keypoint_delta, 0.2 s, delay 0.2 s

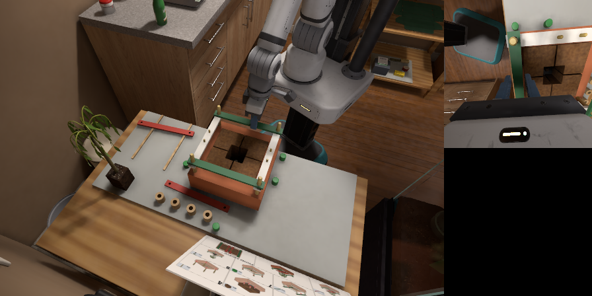R 99 627 544, 0 100 0, -37 0 -93, 30. Camera 797, -1 82 57, 100 1 0

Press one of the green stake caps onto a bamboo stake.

R572451472468497517464497509
